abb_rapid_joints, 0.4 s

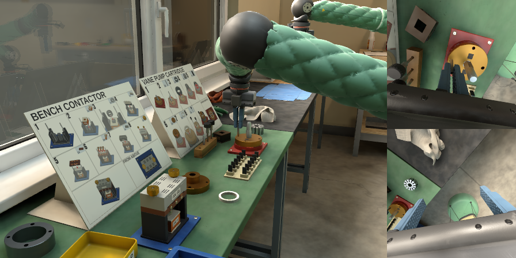R joints 117 48 -98 100 -70 98 -108, 756 -248 280, 0 1 -100, -32 -95 0, 110. L joints 117 38 -118 104 108 -75 -13, 774 156 90, 0 0 -100, -95 -32 0, 6. Torso joints 463. Camera 51 1210 474, 63 -71 -30, -75 -66 -1
T_ROB_R: MoveAbsJ [117.3,47.8,-98.0,100.4,-69.9,98.4,-108.3], vmax, fine, tool0;
T_ROB_R: g_MoveTo 110.0;
T_ROB_L: MoveAbsJ [117.4,38.0,-118.4,103.7,108.1,-74.9,-13.3], vmax, fine, tool0;
T_ROB_L: g_MoveTo 6.4;
Set_torso [462.7];

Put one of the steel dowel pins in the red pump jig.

T_ROB_L: MoveAbsJ [116.7,38.0,-118.5,103.8,107.6,-74.5,-13.1], vmax, fine, tool0;
T_ROB_L: g_MoveTo 0.0;
